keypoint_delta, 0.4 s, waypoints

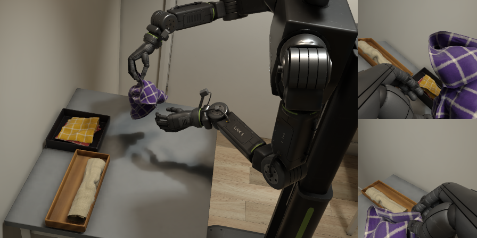R -39 824 1207, 18 81 -56, -98 11 -16, 0, tips 14 36 103, 19 47 105, 4 44 104, -11 40 103, -23 43 92. L 47 923 1163, -55 36 76, 77 -14 62, 30, tips 13 -18 104, 18 -60 105, 3 -61 105, -10 -61 102, -23 -63 92. Base. Camera 1111, 7 63 77, 99 -11 0

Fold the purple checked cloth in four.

R500500500504499501496500499t501515493i498489496m499498499r500500500l500500500 L499502503501497502503504502t500500500i500500500m500499500r500499500l500499500
